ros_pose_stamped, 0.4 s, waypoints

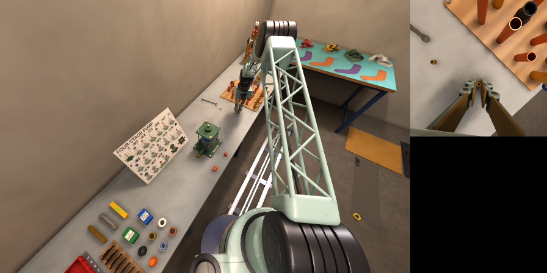R 979 -114 827, 0 0 -100, 1 -100 0, 12. Base. Head -2 55. Camera 52 207 1761, 58 -2 -82, -4 -100 0
pose: {position: {x: 0.9788, y: -0.1138, z: 0.8273}, orientation: {x: -1.000, y: -0.007, z: 0.001, w: 0.001}}
gripper: {position: 0.0116}
base: {forward: 0.0000, left: 0.0000, turn_left: 0.000}
head: {pan: -0.038, tilt: 0.955}

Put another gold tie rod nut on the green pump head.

pose: {position: {x: 0.9483, y: -0.0937, z: 0.9047}, orientation: {x: -0.978, y: -0.208, z: 0.000, w: 0.001}}
gripper: {position: 0.0004}
base: {forward: -0.0002, left: -0.0001, turn_left: 0.000}
